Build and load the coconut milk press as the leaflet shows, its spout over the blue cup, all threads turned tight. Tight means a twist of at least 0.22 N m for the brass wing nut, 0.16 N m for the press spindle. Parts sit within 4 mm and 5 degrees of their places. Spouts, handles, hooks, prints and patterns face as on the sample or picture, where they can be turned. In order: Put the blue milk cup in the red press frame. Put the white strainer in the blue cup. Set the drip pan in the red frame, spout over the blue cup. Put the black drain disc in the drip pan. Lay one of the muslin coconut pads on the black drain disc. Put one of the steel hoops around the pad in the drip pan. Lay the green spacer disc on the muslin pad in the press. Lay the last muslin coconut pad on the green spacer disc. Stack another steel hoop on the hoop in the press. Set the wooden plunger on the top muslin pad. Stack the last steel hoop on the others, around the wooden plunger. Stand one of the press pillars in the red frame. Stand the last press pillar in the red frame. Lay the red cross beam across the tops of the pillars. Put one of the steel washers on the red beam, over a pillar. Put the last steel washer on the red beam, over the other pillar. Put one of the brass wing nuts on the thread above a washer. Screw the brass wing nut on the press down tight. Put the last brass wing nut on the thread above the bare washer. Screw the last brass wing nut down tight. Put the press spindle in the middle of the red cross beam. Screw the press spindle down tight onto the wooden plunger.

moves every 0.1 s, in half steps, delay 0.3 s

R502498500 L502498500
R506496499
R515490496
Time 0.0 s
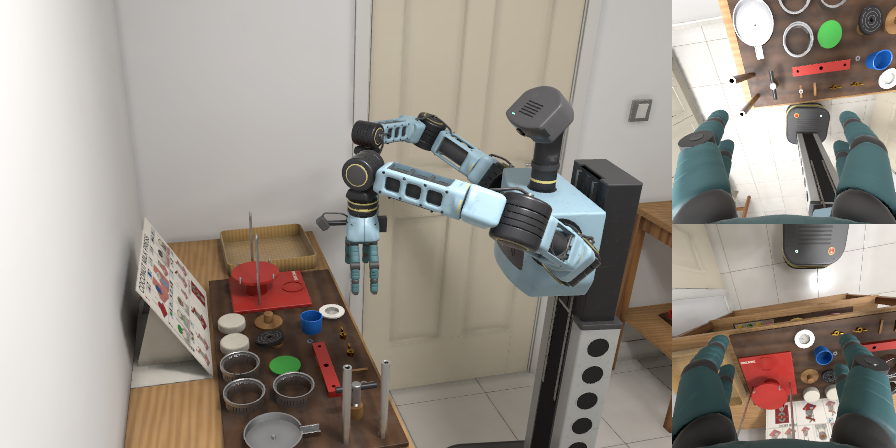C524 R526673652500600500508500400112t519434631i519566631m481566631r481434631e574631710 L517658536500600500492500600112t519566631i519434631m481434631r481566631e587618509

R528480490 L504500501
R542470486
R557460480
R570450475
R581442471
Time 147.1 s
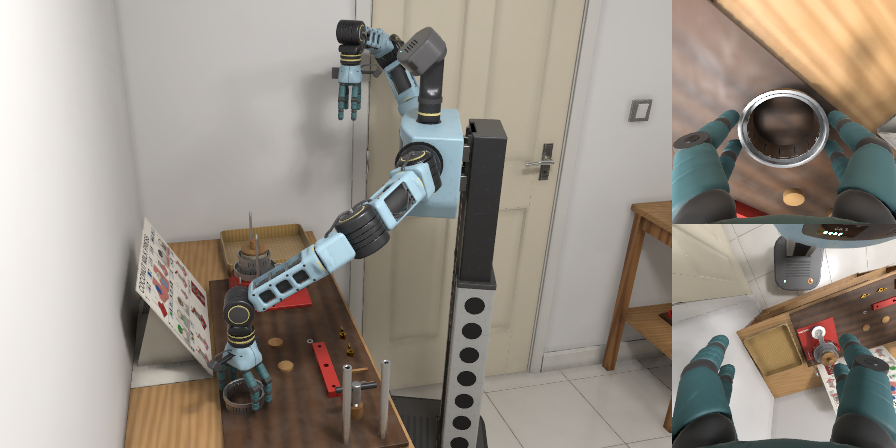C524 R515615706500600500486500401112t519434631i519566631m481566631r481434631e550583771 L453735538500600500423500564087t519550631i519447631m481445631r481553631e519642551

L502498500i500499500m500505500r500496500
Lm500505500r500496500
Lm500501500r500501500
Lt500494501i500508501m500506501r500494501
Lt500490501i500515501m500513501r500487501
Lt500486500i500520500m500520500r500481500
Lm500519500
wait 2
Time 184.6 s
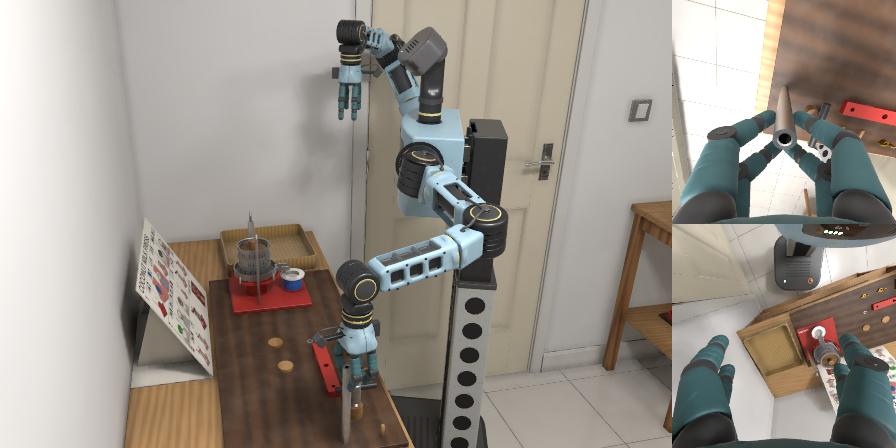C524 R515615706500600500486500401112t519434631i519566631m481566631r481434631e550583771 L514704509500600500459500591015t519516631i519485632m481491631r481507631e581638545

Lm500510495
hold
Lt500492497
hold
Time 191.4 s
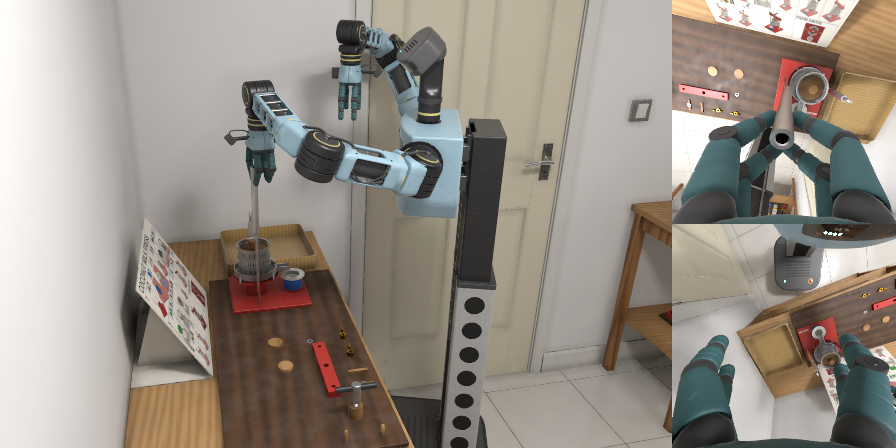C524 R515615707500600500486500401112t519434631i519566631m481566631r481434631e550583771 L456645642500600500460500592011t519514630i519486632m481493630r481505630e496610580

hold
L504498499
L505498497
L505498493
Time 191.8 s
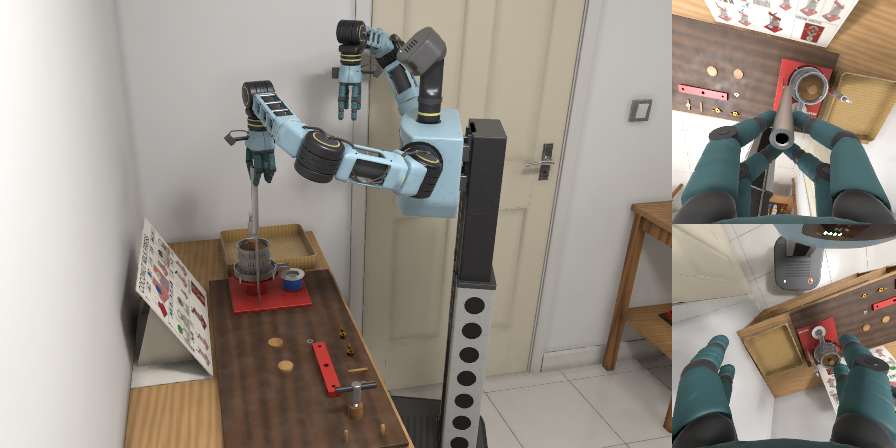C524 R515615707500600500486500401112t519434631i519566631m481566631r481434631e550583771 L456645642500600500460499592011t519514630i519486632m481493630r481505630e496610580

L505498493
L505498493
L505498495
L505498497
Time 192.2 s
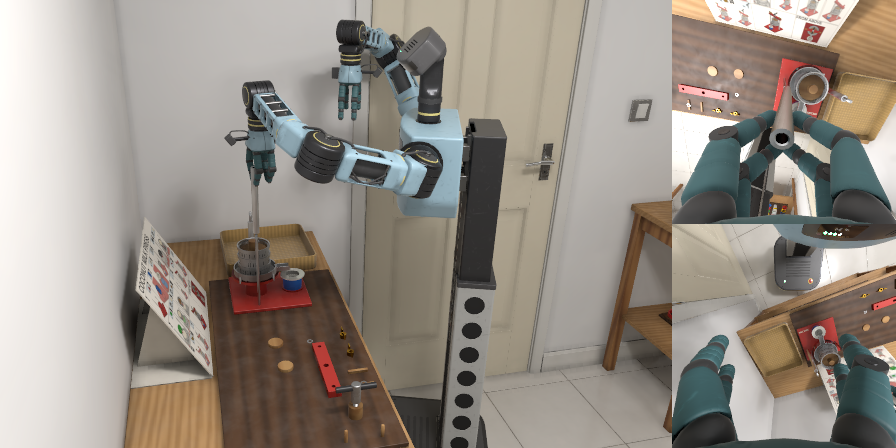C524 R515615707500600500486500401112t519434631i519566631m481566631r481434631e550583771 L456645641500600500460499592011t519514630i519486632m481493630r481505630e496610579

hold
hold
hold
hold
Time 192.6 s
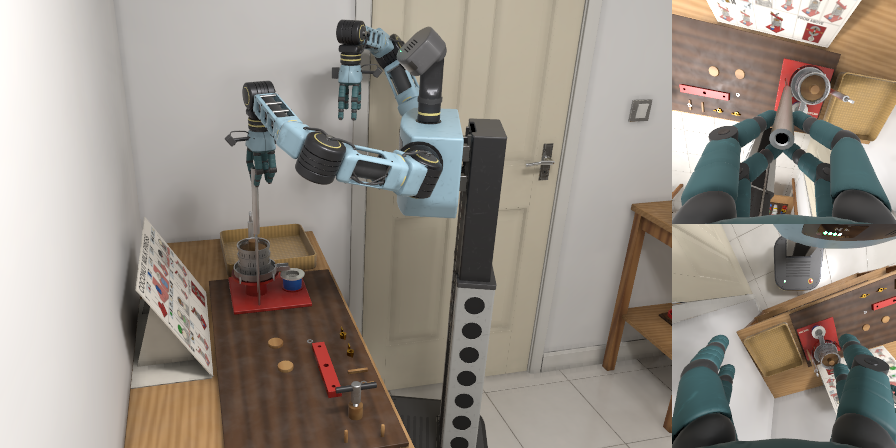C524 R515615707500600500486500401112t519434631i519566631m481566631r481434631e550583771 L456645640500600500460499592011t519514630i519486632m481493630r481505630e496610578

hold
L502500500
L502502500
L502504500
L502504498
L502504498
L502504498
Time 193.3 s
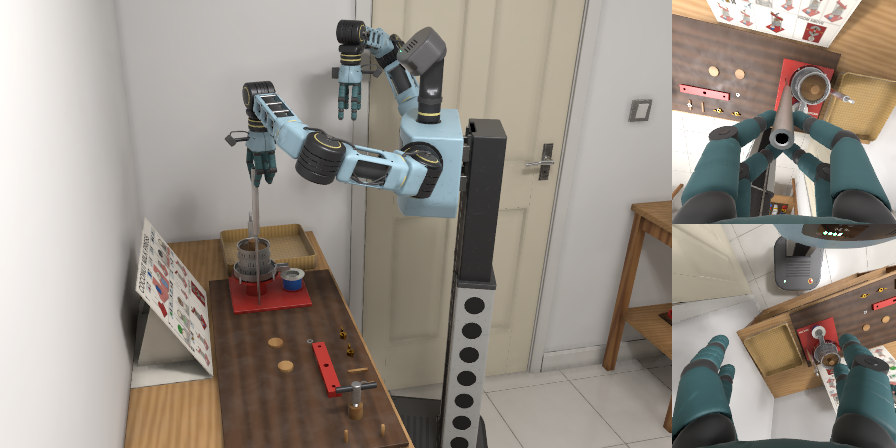C524 R515615707500600500486500401112t519434631i519566631m481566631r481434631e550583771 L456645640500600500460499592011t519514630i519486632m481493630r481505630e496611578

L504506501
L504506501
L502508500
L502508500
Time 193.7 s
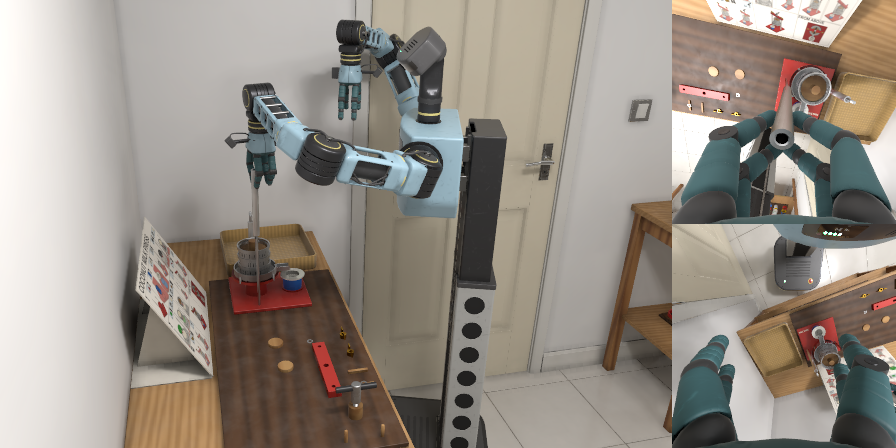C524 R515615707500600500486500401112t519434631i519566631m481566631r481434631e550583771 L456646640500600500460500592011t519514630i519486632m481493630r481505630e496611578

L502508500
L502506498
hold
Lt500493497i500514494
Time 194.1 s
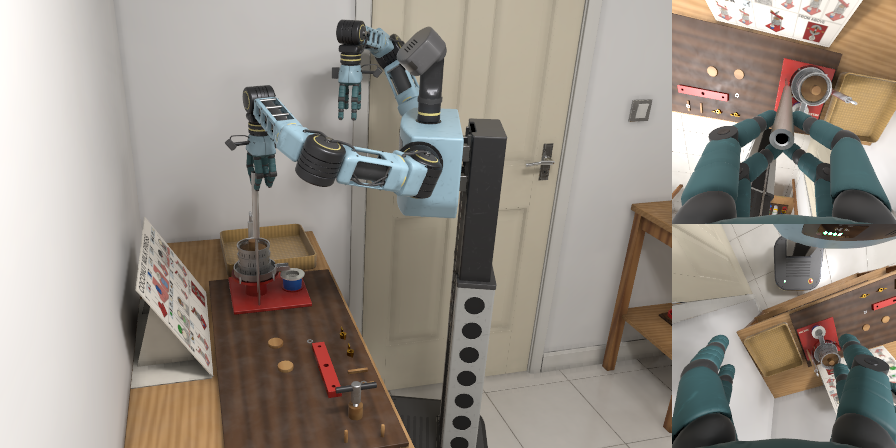C524 R515615707500600500486500401112t519434631i519566631m481566631r481434631e550583771 L456648640500600500460499592011t519514630i519486632m481493630r481505630e496612578

hold
L504498501
hold
L504502501
L502510502
L502522502
L501536504
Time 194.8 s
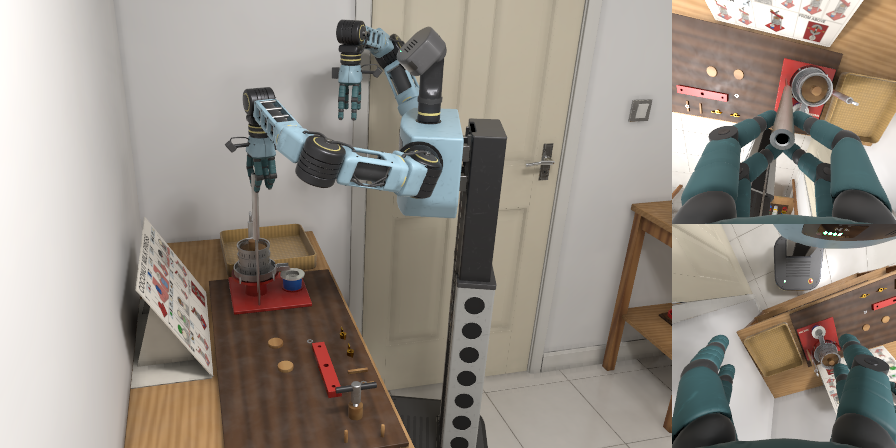C524 R515615707500600500486500401112t519434631i519566631m481566631r481434631e550583771 L456649640500600500460499592012t519514630i519487631m481493630r481505630e496612577

L501550504
L499562504
L501572506
L501580506
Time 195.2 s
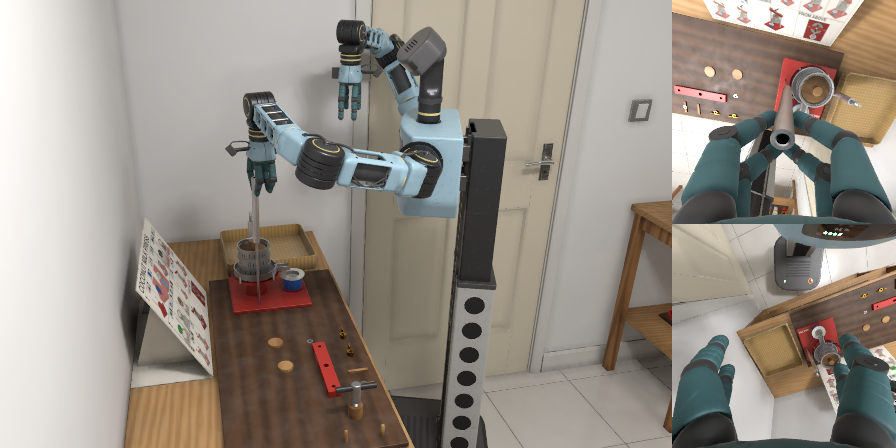C524 R515615707500600500486500401112t519434631i519566631m481566631r481434631e550583771 L456654641500600500460500592012t519515630i519487631m481493630r481505630e496614577

L501588504
L502592502e496530497
L502592500
L504590501
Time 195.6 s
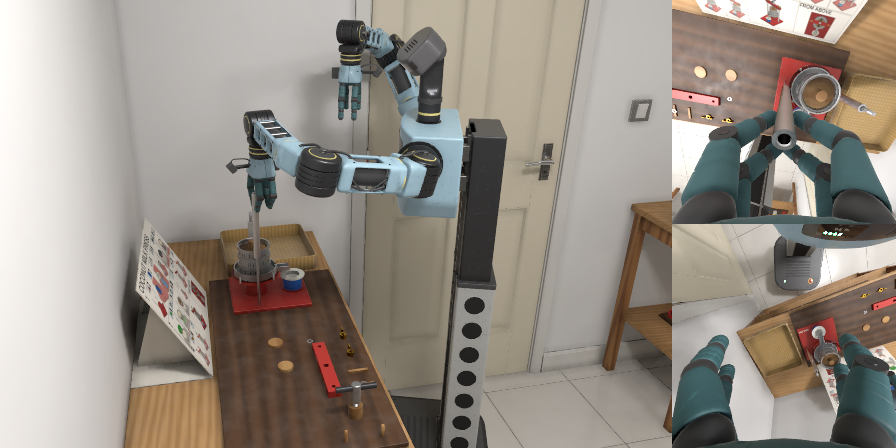C524 R515615707500600500486500401112t519434631i519566631m481566631r481434631e550583771 L456667642500600500460500592012t519515630i519487631m481493630r481505630e495620576

L504586499
L502580498
L502572498
L504562501
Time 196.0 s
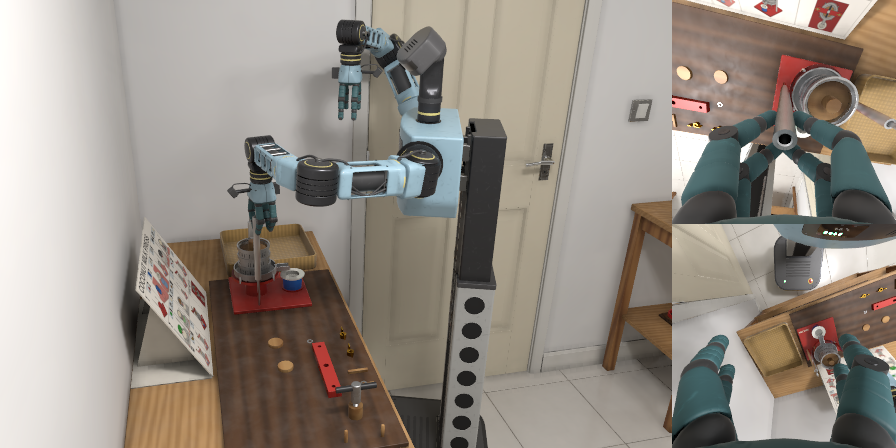C524 R515615707500600500486500401112t519434631i519566631m481566631r481434631e550583771 L456684642500600500460500592012t519515630i519487631m481493630r481505630e494626576

L504548501
L502534500
L502520498
hold
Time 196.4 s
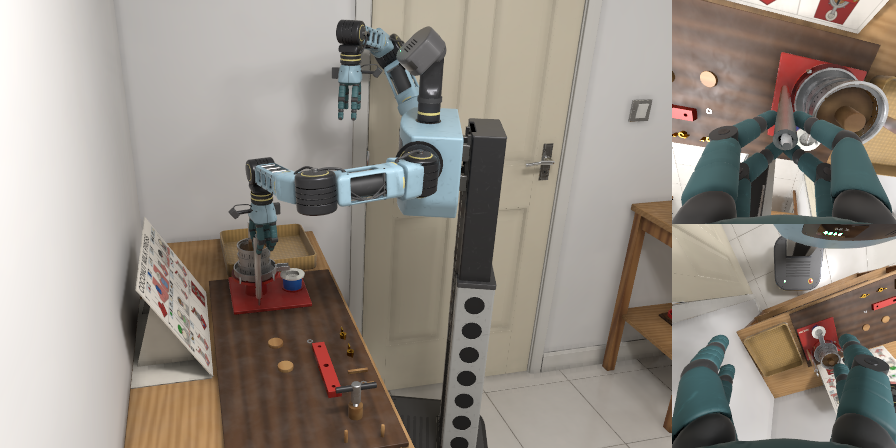C524 R515615707500600500486500401112t519434631i519566631m481566631r481434631e550583771 L456697642500600500460500592012t519515630i519487631m481493630r481505630e494631577

hold
hold
L502500500t500494498i500510496m500507496r500492496
Lt500498500i500503499m500503499r500497499
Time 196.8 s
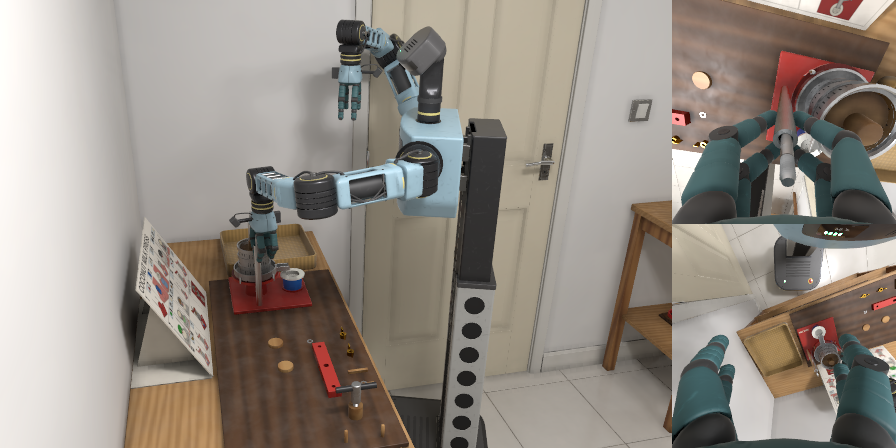C524 R515615707500600500486500401112t519434631i519566631m481566631r481434631e550583771 L455701642500600500460500592012t519515630i519487631m481493630r481505630e494632577

Lt500501500i500499500m500499500r500501500
Lt500503500i500497500m500497500r500503500
Lt500505500i500495500m500495500r500505500
Lt500512500i500489499m500486500r500516500
Lt500509501i500491500m500486501r500516501
Lt500503501i500494500
Lr500507500
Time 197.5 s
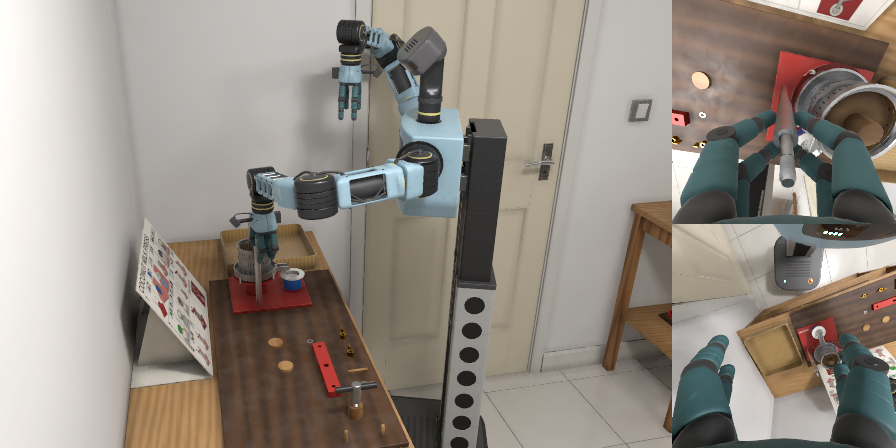C524 R515615707500600500486500401112t519434631i519566631m481566631r481434631e550583771 L455701642499600500460500592019t519519630i519483631m481489630r481508630e494632577

Lt500498500
L502494500
L502476500m500499500r500501500
L502450500
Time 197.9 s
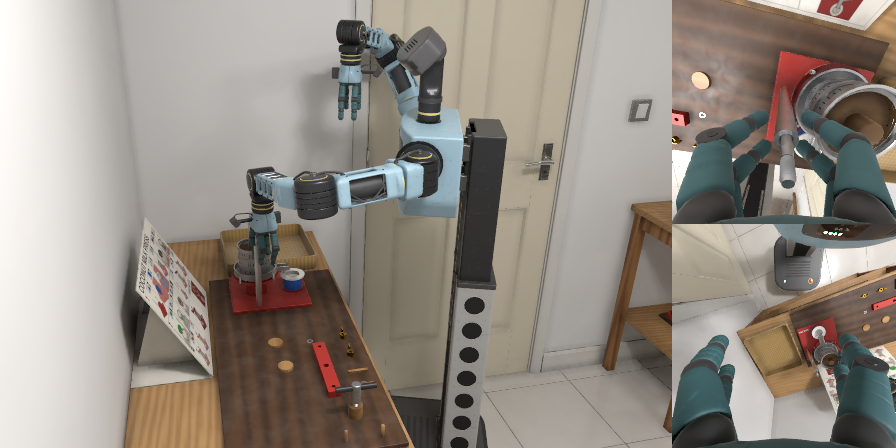C524 R515615707500600500486500401112t519434631i519566631m481566631r481434631e550583771 L456701642499600500460500592032t519524631i519476631m481477631r481523631e494632577

L502416498
L504388499
L505372497500498500500e504448499
L507374495498496500500e506446499
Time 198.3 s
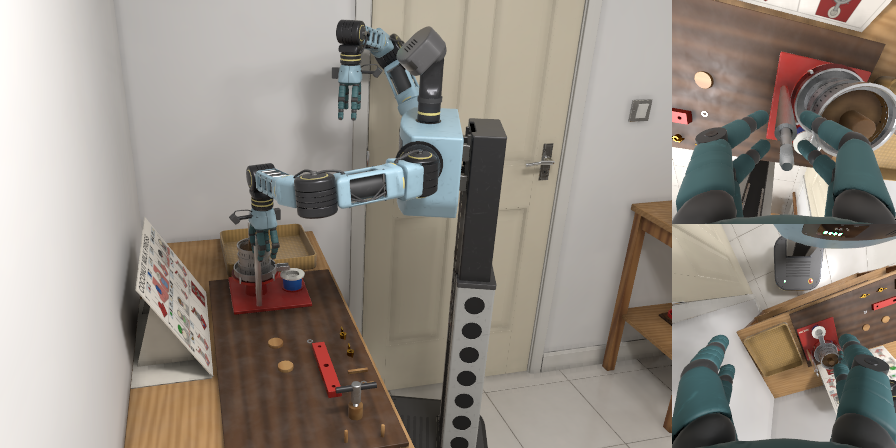C524 R515615707500600500486500401112t519434631i519566631m481566631r481434631e550583771 L455696642499600500460499592032t519524631i519476631m481476631r481524631e494629576

L512398484498490500500
L520432470500484498500
L531478452500476498500
L539518435500466498500
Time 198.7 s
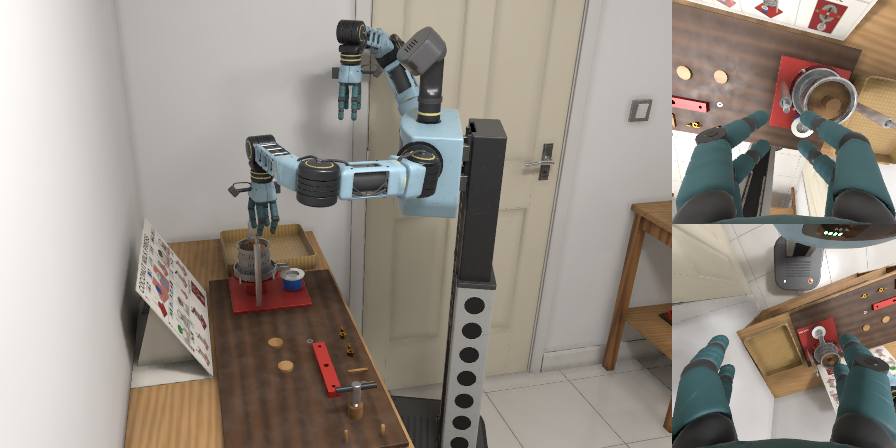C524 R515615707500600500486500401112t519434631i519566631m481566631r481434631e550583771 L456674641499600500458499591032t519524631i519476631m481476631r481524631e496621575

L550554416498458500500
L555578407500452500500
L560590401500450498500
L562592400500448498500
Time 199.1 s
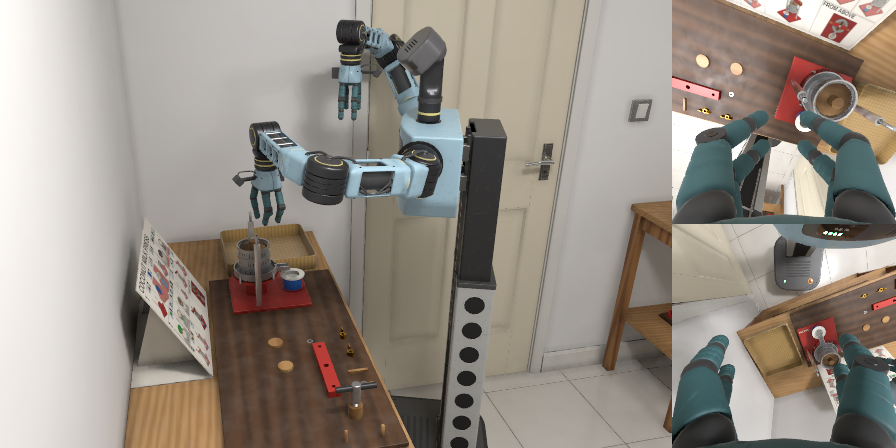C524 R515615707500600500486500401112t519434631i519566631m481566631r481434631e550583771 L461671632499600500444499583032t519524631i519476631m481476631r481524631e503622565

L562592400498448498500
L562592402498448498500
L562592402498448500500
L562594402500448500500
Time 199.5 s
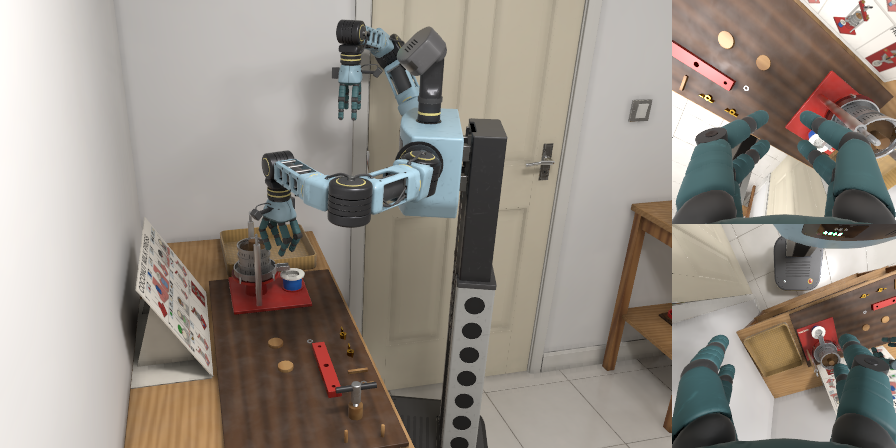C524 R515615706500600500486500401112t519434631i519566631m481566631r481434631e550583771 L473690612499600500418499558032t519524631i519476631m481476631r481524631e519629550

L562592400500448500500
L562592400500448500500
L562592400498448500500
L562592402498448500500e572498494
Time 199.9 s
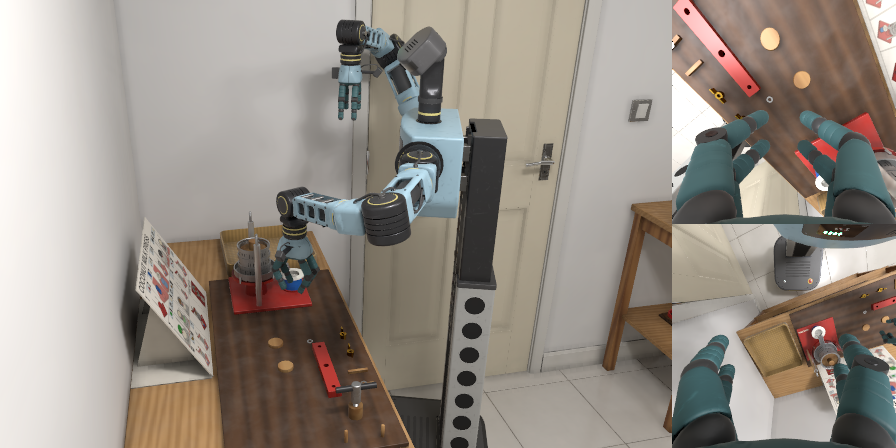C524 R515615706500600500486500401112t519434631i519566631m481566631r481434631e550583771 L482705596500600500405499532032t519524631i519476631m481476631r481524631e537632542

L557586409498452500500e559500498
L552576418498456500500e545500498
L541558435498466500500e530500500
L531542454500476500500
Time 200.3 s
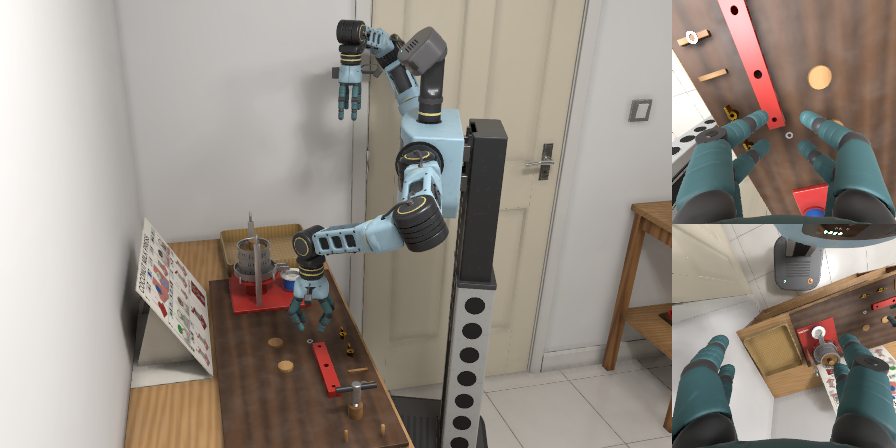C524 R515615706500600500486500401112t519434631i519566631m481566631r481434631e550583771 L493722577500600500400500499032t519524631i519476631m481476631r481524631e551632540

L518522474500486500500
hold
hold
hold
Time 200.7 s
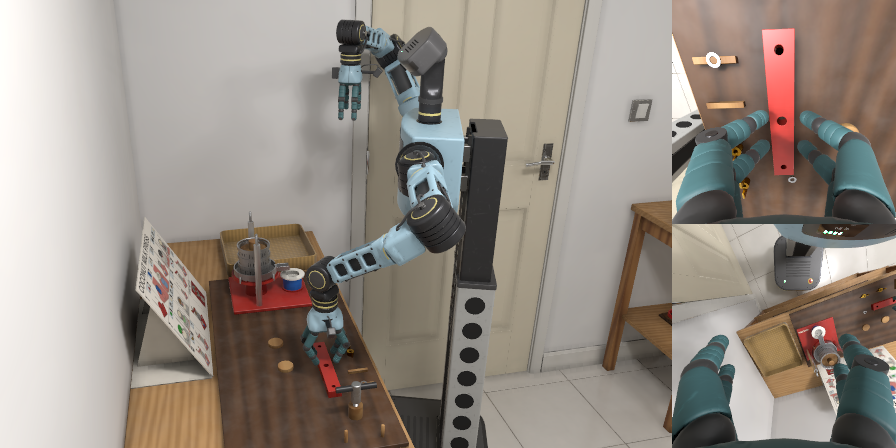C524 R515615706500600500486500401112t519434631i519566631m481566631r481434631e550583771 L499732566500600500402500479032t519524631i519476631m481476631r481524631e555632540

hold
hold
hold
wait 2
L499498504
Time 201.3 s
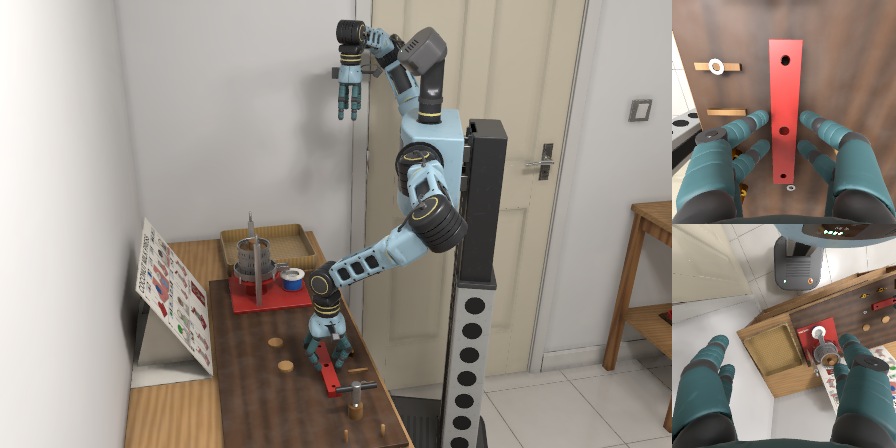C524 R515615706500600500486500401112t519434631i519566631m481566631r481434631e550583771 L500733565500600500403500478032t519524631i519476631m481476631r481524631e556632540

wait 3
L502510502t500503500i500496500m500496500r500504500
L502520502
L502526502500502500500t500503500m500497500
L502526502
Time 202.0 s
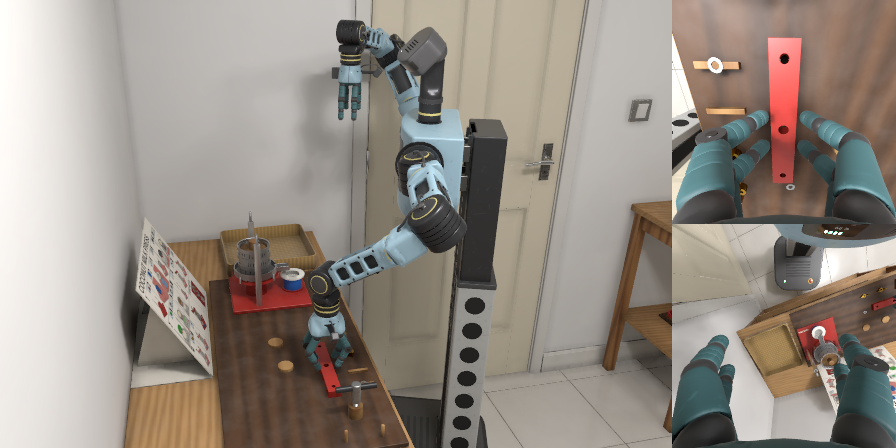C524 R515615706500600500486500401112t519434631i519566631m481566631r481434631e550583771 L499733565500600500403500478032t519524631i519476631m481476631r481524631e555632540

L502522502
L504516501
hold
hold
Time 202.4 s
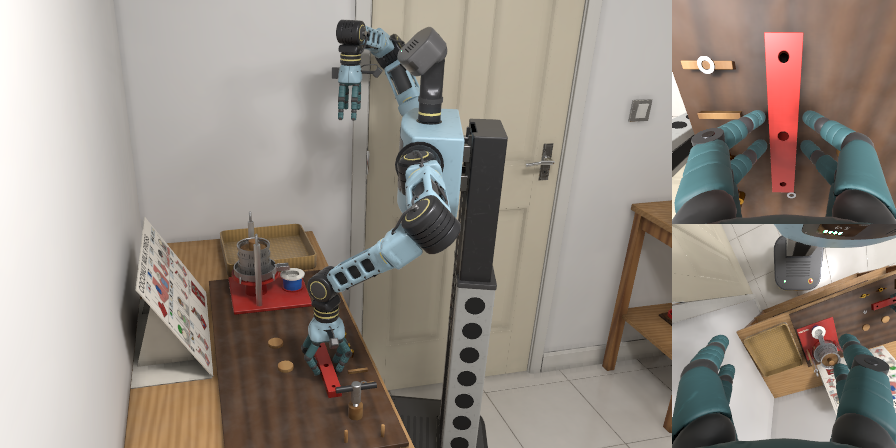C524 R515615706500600500486500401112t519434631i519566631m481566631r481434631e550583771 L499738565501600500402501479039t519527631i519472631m481473631r481527631e551633540

L502500502
hold
hold
Lt500495500i500505500m500505500r500495500
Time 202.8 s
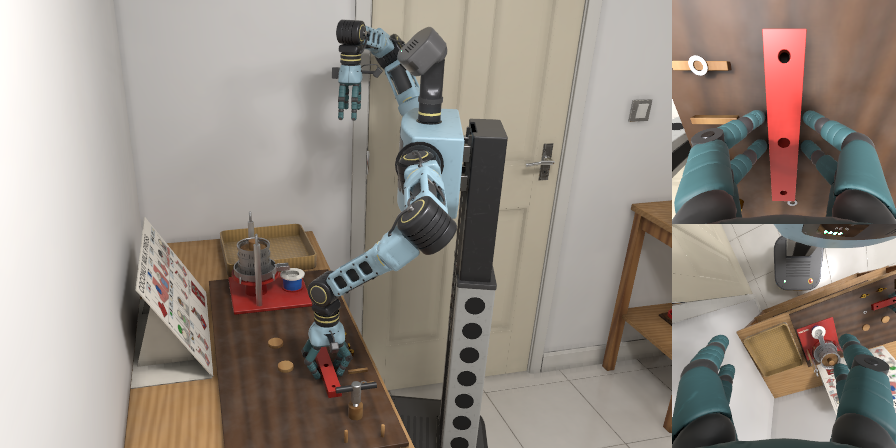C524 R515615706500600500486500401112t519434631i519566631m481566631r481434631e550583771 L499740565500600500402500479039t519527631i519472631m481473631r481528631e550633540

hold
Lt500495500i500505500m500505500
Lt500495500i500505500m500505500r500495500
Lt500495500i500505500m500501500r500495500
Lt500498500i500502500m500502500r500499500
Lt500489496i500516494m500517494r500485495
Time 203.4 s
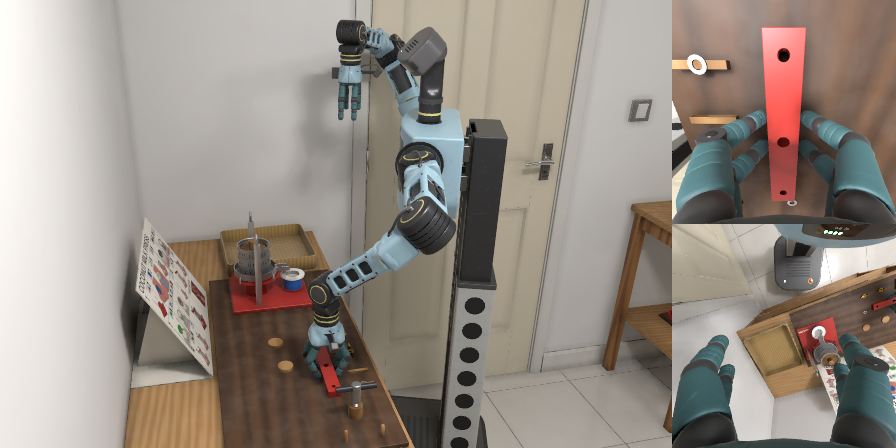C524 R515615706500600500486500401112t519434631i519566631m481566631r481434631e550583771 L499740565500600500402500479030t519523631i519477631m481477631r481523631e550633540

Lt500480492i500531486m500531486r500471487
Lt500474487i500539478m500539478r500462479
L502498500
Lm500537479
Lt500476489
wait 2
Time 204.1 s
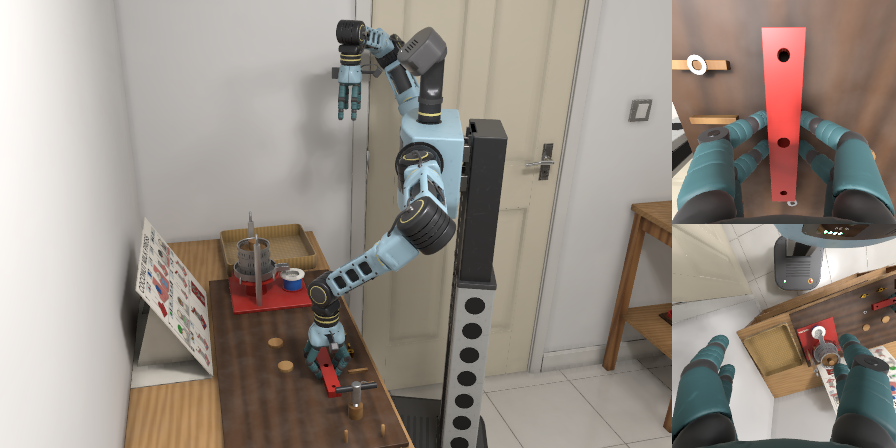C524 R515615706500600500486500401112t519434631i519566631m481566631r481434631e550583771 L499740565501600500402501478025t519520630i519479631m481479631r481521631e550633540

hold
L499478506
L496456514
L485432532
L477420553
L468412570
L463416580
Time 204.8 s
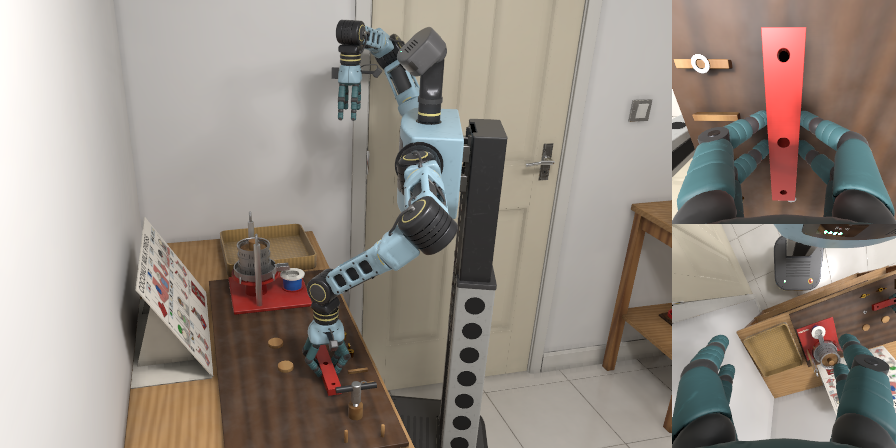C524 R515615706500600500486500401112t519434631i519566631m481566631r481434631e550583771 L498734567501600500402501478025t519520630i519479631m481479631r481521631e552632540

L460424583
L460430585
L460432585
L460432585500500502500
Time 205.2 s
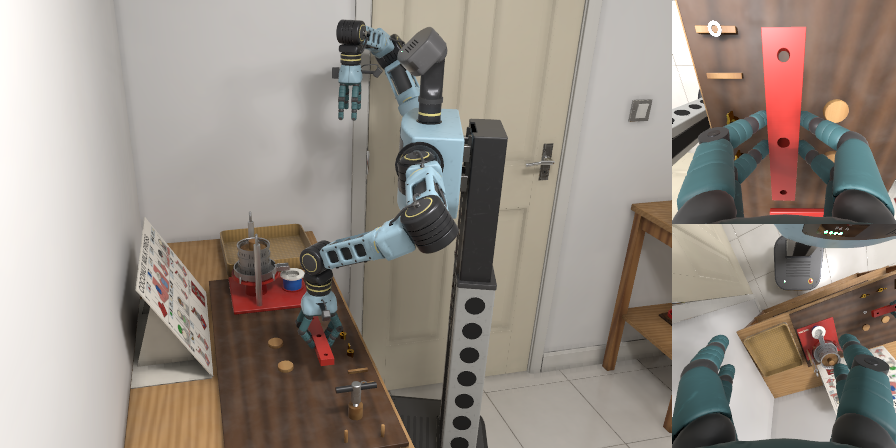C524 R515615706500600500486500401112t519434631i519566631m481566631r481434631e550583771 L493721579500600500402500478025t519520630i519479631m481479631r481521631e548632540

L462432586
L462430588
L460430587e413488530
L460430585e412482538
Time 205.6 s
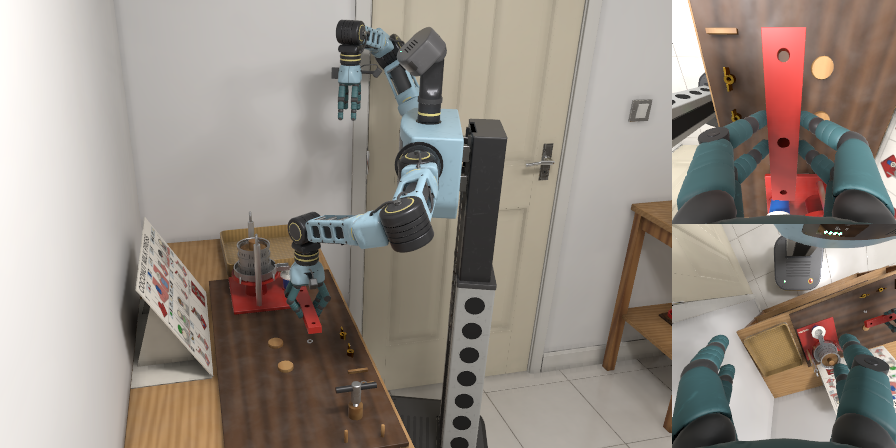C524 R515615706500600500486500401112t519434631i519566631m481566631r481434631e550583771 L485710594500600499402500478025t519520630i519479631m481479631r481521631e535633543

L460430583e417476545
L462430586e421474548
L462430586e422474556
L460432585e425472562
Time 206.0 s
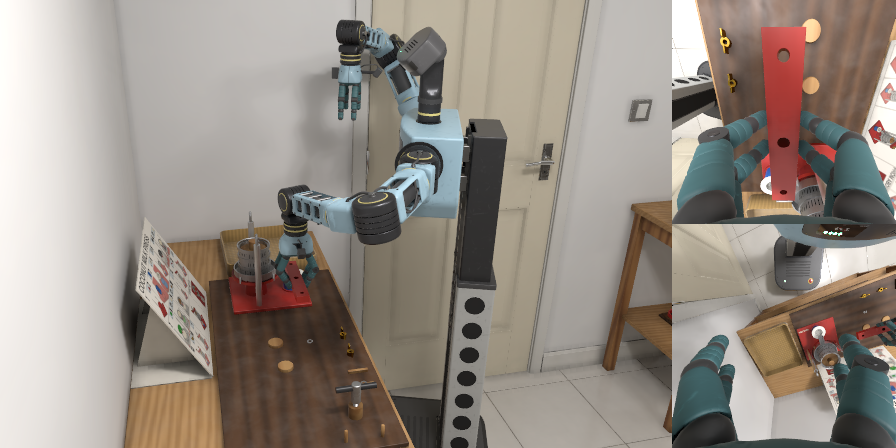C524 R515615706500600500486500401112t519434631i519566631m481566631r481434631e550583771 L478698609500600499402500478025t519520630i519479631m481479631r481521631e520630549

L460432585
L460434587
L459440589
L459450593
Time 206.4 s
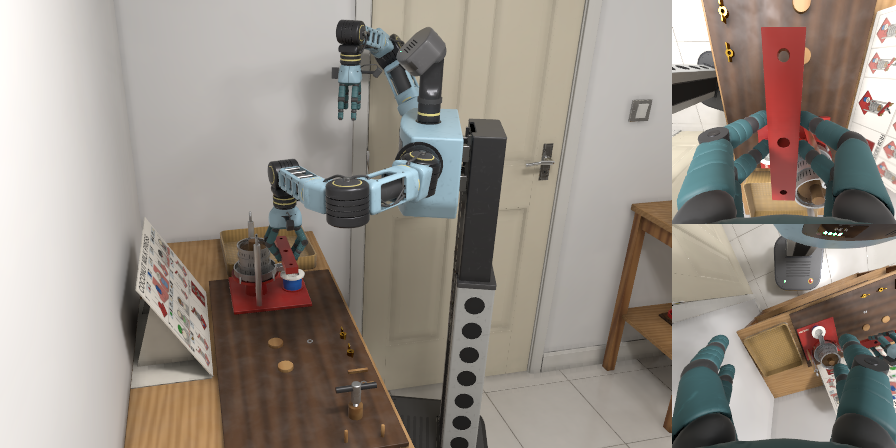C524 R515615706500600500486500401112t519434631i519566631m481566631r481434631e550583771 L470686625500600499402500478025t519520630i519479631m481479631r481521631e506625560

L457468595
L457484595
L463498580
L474504559
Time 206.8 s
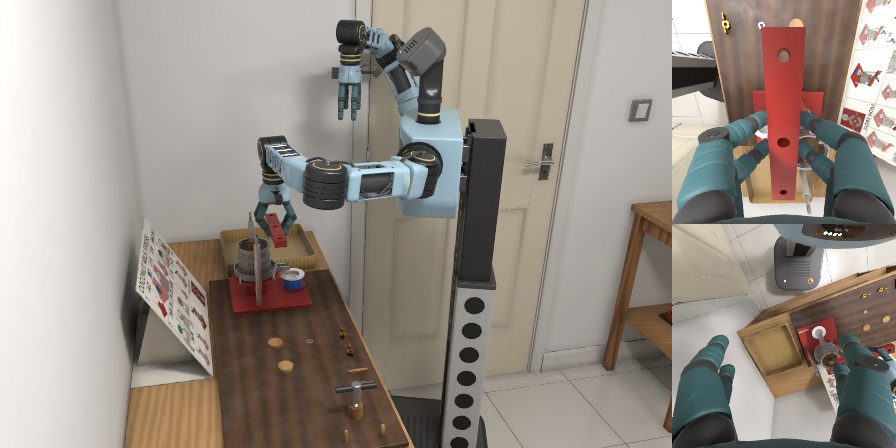C524 R515615706500600500486500401112t519434631i519566631m481566631r481434631e550583771 L462677641500600499402500478025t519520630i519479631m481479631r481521631e495621575

L485504532
L496500512
hold
hold
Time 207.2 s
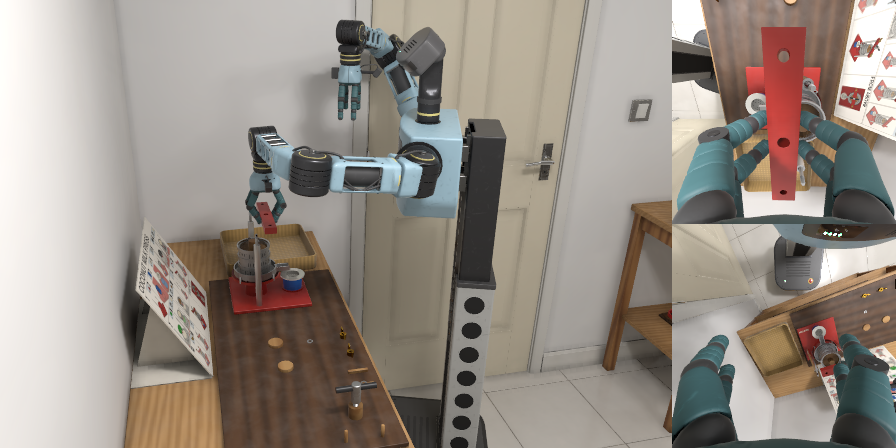C524 R515615707500600500486500401112t519434631i519566631m481566631r481434631e550583771 L456677655501600499402500478025t519520630i519479631m481479631r481521631e490622587

hold
hold
hold
hold
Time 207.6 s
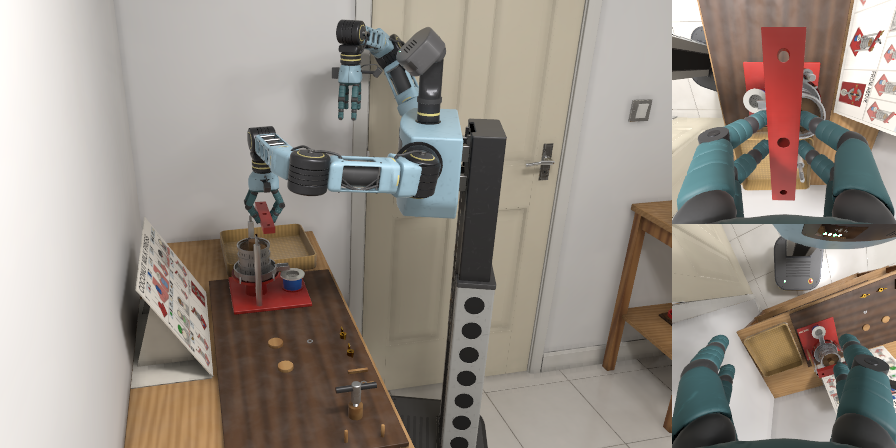C524 R515615707500600500486500401112t519434631i519566631m481566631r481434631e550583771 L455678656500600500402500478025t519520630i519479631m481479631r481521631e490622587

hold
hold
hold
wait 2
L504494499
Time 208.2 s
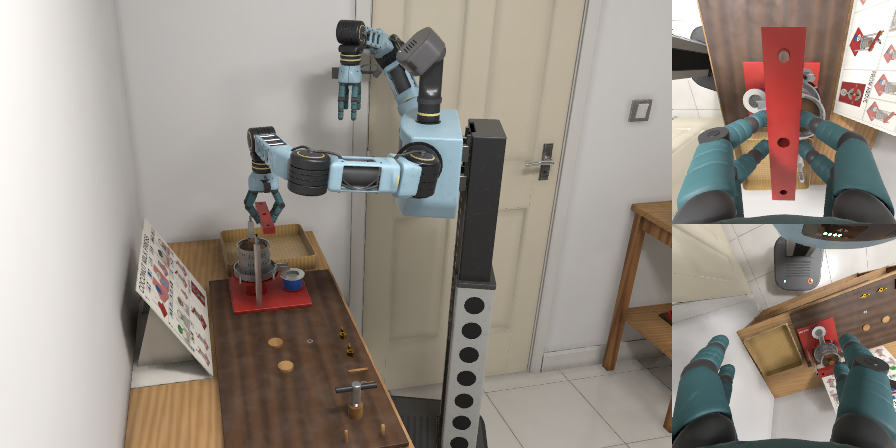C524 R515615707500600500486500401112t519434631i519566631m481566631r481434631e550583771 L455678656500600500402500478025t519520630i519479631m481479631r481521631e490622587

L505494497
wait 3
L500494502
L495496503
L489498505
L483498506
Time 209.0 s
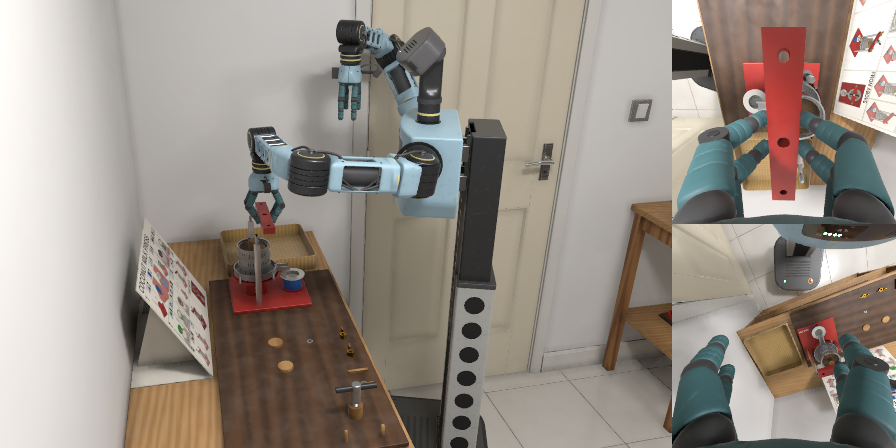C524 R515615707500600500486500401112t519434631i519566631m481566631r481434631e550583771 L455678655500600500402500478025t519520630i519479631m481479631r481521631e490622587

L479500509
L474500511
L474502511
L479500509
